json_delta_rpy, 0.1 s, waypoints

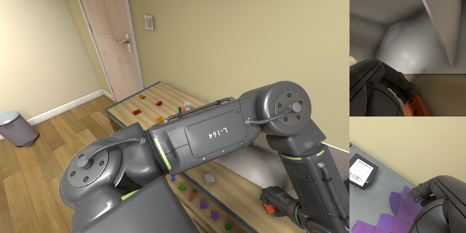R 503 -350 337, 0 0 -100, 100 0 0, 81, tips 13 -10 103, 18 89 104, 3 90 105, -11 90 102, -24 88 86. L 457 2 30, 0 1 -100, -42 -91 -1, 28, tips 13 -10 105, 21 -51 106, 6 -51 106, -8 -34 55, -18 -33 50. Base. Head 55 42. Camera 101 66 571, 43 61 -67, 82 -58 0

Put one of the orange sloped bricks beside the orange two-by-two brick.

{"right": {"position": {"x": 0.0, "y": -0.5, "z": -0.2}, "rotation": {"roll": 0.0, "pitch": 0.3, "yaw": 0.0}}, "left": {"position": {"x": -0.7, "y": 0.2, "z": 1.4}, "grip": 0.14, "thumb": {"thumb_x": 3.0, "thumb_y": -32.0, "thumb_z": -9.0}, "index": {"index_x": -3.0, "index_y": 12.0, "index_z": -6.0}, "middle": {"middle_x": -1.0, "middle_y": 11.0, "middle_z": -7.0}, "ring": {"ring_x": 0.0, "ring_y": 0.0, "ring_z": -2.0}, "little": {"little_x": -0.9, "little_y": -0.4, "little_z": -1.3}}, "base": {"forward": 0.2, "left": -0.2, "turn_left": 0.0}, "head": {"pan": -0.2, "tilt": 0.0}}
